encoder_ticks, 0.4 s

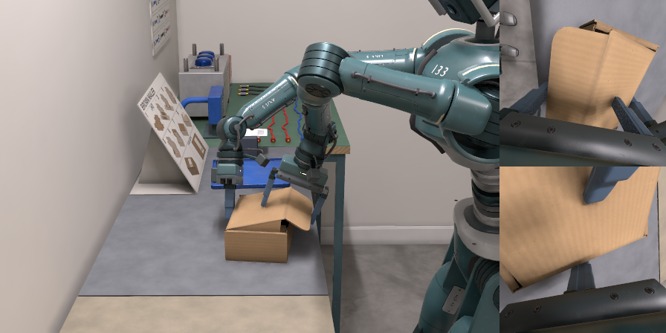R joints 89 14 -119 57 -52 53 29, 575 -52 58, -1 38 -93, 3 93 38, 0. L joints 107 -1 -127 101 -102 54 16, 430 -31 86, 33 -1 -94, 94 -2 33, 110. Torso joints 476. Base. Camera 327 1456 727, 12 -93 -34, -99 -12 -2
3056,2213,692,2698,1456,2651,2382,0,3261,2036,600,3197,891,2660,2226,110,476,0,0,2048

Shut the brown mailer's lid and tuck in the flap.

3054,2212,693,2699,1458,2653,2381,0,3259,2043,605,3126,967,2653,2119,108,476,0,0,2048
